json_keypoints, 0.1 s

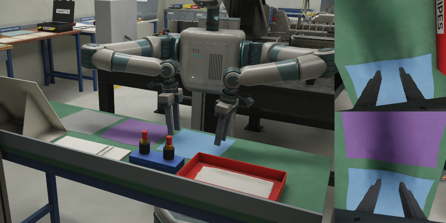R 463 -55 46, 2 12 -99, -98 18 0, 46. L 501 150 47, -2 -12 -99, 98 -18 0, 45. Base. Camera 1837 370 645, -89 -30 -34, -32 95 1
{"right": {"points": [460.5, -68.9, 165.3, 495.5, -60.5, 46.2, 431.1, -48.5, 46.2]}, "left": {"points": [503.9, 164.5, 166.3, 533.2, 143.8, 47.2, 468.9, 155.8, 47.3]}, "base": [0.0, 0.0, 0.000]}

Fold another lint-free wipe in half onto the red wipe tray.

{"right": {"points": [460.6, -69.4, 162.5, 495.6, -60.9, 43.5, 431.2, -48.9, 43.4]}, "left": {"points": [504.9, 164.8, 163.0, 534.2, 144.2, 43.9, 469.9, 156.2, 43.9]}}
